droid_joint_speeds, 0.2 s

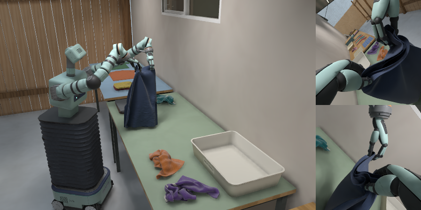R joints 111 35 -42 74 109 -113 69, 567 3 445, 6 4 -100, 87 48 7, 0, tips 14 52 100, 18 65 105, 3 63 106. L joints 117 36 -51 27 135 -108 0, 650 115 445, 3 -5 -100, -51 86 -6, 0, tips 15 -54 99, 18 -66 105, 4 -66 105. Torso joints 214. Base. Camera 1120 -1729 939, -21 90 -38, 98 21 -3

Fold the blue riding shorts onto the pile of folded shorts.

[0.08, 0.09, 0.33, -0.50, 0.37, -0.11, -0.92, 1.00, 0.000, 0.000, 0.000, 0.000, 0.000, 0.000, 0.000, 0.000, 0.000, 0.22, 0.06, -0.17, 0.35, -0.21, 0.12, 0.81, 1.00, 0.000, 0.000, 0.000, 0.000, 0.000, 0.000, -0.001, 0.005, -0.002, 0.000, 0.000, 0.000, 0.00]
